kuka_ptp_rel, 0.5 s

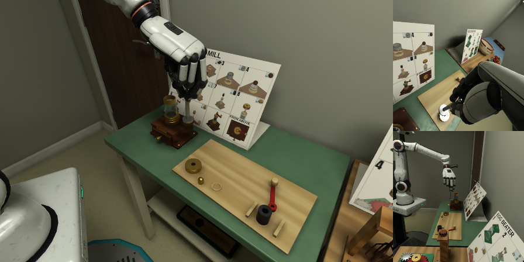R joints -30 -4 114 -63 79 69, 528 122 242, 1 -2 -100, 70 -72 2, 0, tips 22 51 176, 33 72 178, 9 73 177, -14 60 80, -31 59 73. Torso joints 453. Base. Camera 330 -362 513, 33 72 -61, 90 -43 -2

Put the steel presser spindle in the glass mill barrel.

PTP_REL {A1 -10.88, A2 4.01, A3 -8.36, A4 0.17, A5 2.61, A6 -5.94}
GRIP(0.0)
